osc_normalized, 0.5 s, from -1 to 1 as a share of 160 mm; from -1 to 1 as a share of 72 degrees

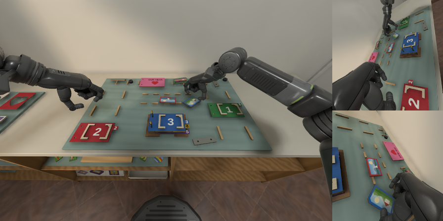R 603 -133 54, -14 4 -99, 74 67 -8, 35, tips 15 13 111, 15 81 112, 6 44 74, -10 40 66, -22 40 60. L 457 263 146, 0 0 -100, -64 77 0, 18, tips 17 -24 106, 17 -70 107, 7 -43 74, -9 -40 66, -21 -39 60. Base. Head 0 36. Camera 190 1 420, 66 0 -75, 0 -100 0

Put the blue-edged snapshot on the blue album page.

[0.006, -0.003, -0.201, -0.023, 0.014, 0.001, 0.27, 0.000, 0.000, 0.000, 0.000, 0.000, 0.000, 0.000, 0.000, 0.000, 0.000, 0.000, 0.000, 0.000, 0.000, 0.000, 0.000, 0.000, 0.000, 0.000, 0.000, 0.000, 0.64, 0.000, 0.000, 0.000, 0.000, 0.000, 0.000, 0.000, 0.000, 0.000, 0.000, 0.000, 0.000, 0.000, 0.000, 0.000, 0.000, 0.000, 0.000, 0.000, 0.000]
